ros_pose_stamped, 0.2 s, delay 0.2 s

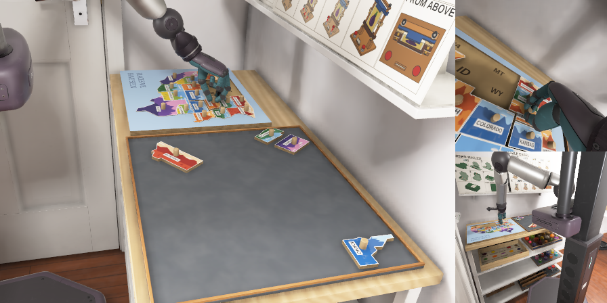R 609 175 34, 5 -5 -100, 96 -28 6, 3, tips 15 37 124, 24 54 125, 7 56 125, -10 43 56, -22 42 51. Base. Camera 165 -879 511, 37 79 -49, 92 -39 6
pose: {position: {x: 0.6089, y: 0.1748, z: 0.0339}, orientation: {x: 0.798, y: 0.601, z: 0.005, w: 0.034}}
gripper: {position: 0.0035}
thumb: {thumb_x: 0.0150, thumb_y: 0.0368, thumb_z: 0.1237}
index: {index_x: 0.0242, index_y: 0.0544, index_z: 0.1252}
middle: {middle_x: 0.0067, middle_y: 0.0563, middle_z: 0.1251}
ring: {ring_x: -0.0100, ring_y: 0.0427, ring_z: 0.0560}
little: {little_x: -0.0217, little_y: 0.0415, little_z: 0.0508}
base: {forward: 0.0000, left: 0.0000, turn_left: 0.000}

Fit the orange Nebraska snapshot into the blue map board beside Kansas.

pose: {position: {x: 0.6083, y: 0.1733, z: 0.0306}, orientation: {x: 0.798, y: 0.601, z: 0.005, w: 0.034}}
gripper: {position: 0.0000}
thumb: {thumb_x: 0.0160, thumb_y: 0.0456, thumb_z: 0.1209}
index: {index_x: 0.0226, index_y: 0.0501, index_z: 0.1236}
middle: {middle_x: 0.0060, middle_y: 0.0515, middle_z: 0.1231}
ring: {ring_x: -0.0101, ring_y: 0.0429, ring_z: 0.0559}
little: {little_x: -0.0210, little_y: 0.0407, little_z: 0.0515}
base: {forward: -0.0001, left: -0.0001, turn_left: 0.000}
